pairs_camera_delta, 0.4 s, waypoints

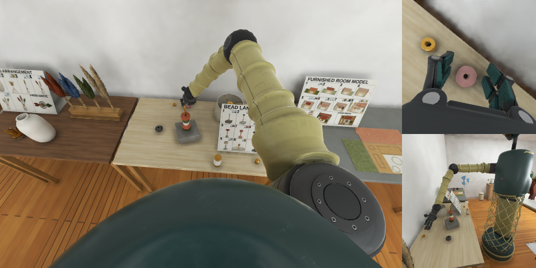R -99 -239 1241, -17 5 98, 95 -27 18, 70. Base. Head -30 55. Camera 917, 0 -57 -82

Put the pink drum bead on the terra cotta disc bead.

position x=-1 y=+5 z=+8 rotation rx=+0.1 ry=-0.1 rz=+0.1 | base forward=+0 left=+0 turn_left=+0.0 | head pan=+0.1 tilt=-0.1
